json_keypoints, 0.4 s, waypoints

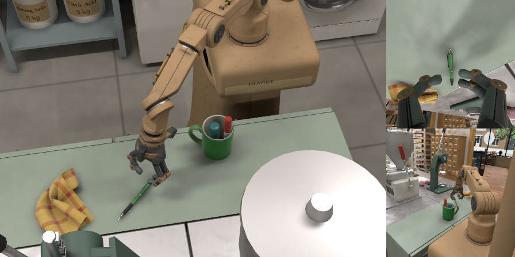R 430 -329 46, 21 -21 -96, 71 71 0, 25, tips 0 -21 108, 10 19 109, -10 18 109. Camera 1200 -328 1295, -58 9 -81, 16 99 -1
{"arm": {"points": [405.1, -304.0, 160.6, 413.8, -344.7, 45.8, 445.8, -312.7, 45.8], "thumb": [0.0, -21.1, 108.2], "index": [9.7, 18.8, 109.0], "middle": [-9.7, 18.3, 109.3]}}

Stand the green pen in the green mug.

{"arm": {"points": [405.1, -303.9, 156.2, 414.7, -343.6, 41.4, 444.7, -313.5, 41.3], "thumb": [0.0, -18.5, 107.3], "index": [9.7, 18.5, 108.7], "middle": [-9.7, 17.9, 108.7]}}
